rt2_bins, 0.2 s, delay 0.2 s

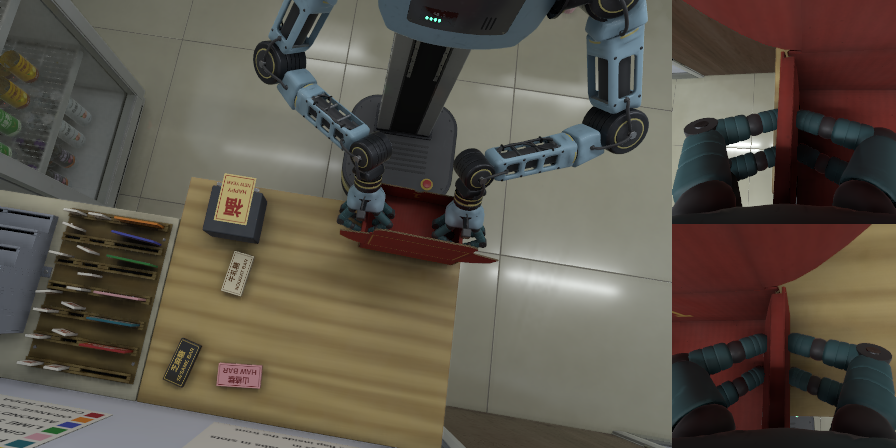R 493 -111 875, 58 6 -81, -1 -100 -8, 10, tips 19 -18 108, 19 8 108, -19 10 109, -19 -24 111. L 494 117 869, 58 13 -81, 1 -99 -15, 3, tips 19 15 107, 19 -5 108, -19 -3 107, -19 17 108. Base. Camera 714 -137 1919, -21 -4 -98, -16 99 0

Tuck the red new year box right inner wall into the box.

0 128 129 129 142 128 127 255 128 128 128 128 128 128 128 128 128 128 127 129 128 128 128 128 128 128 255 128 128 128 128 128 128 128 128 128 128 128 128 128 128 128
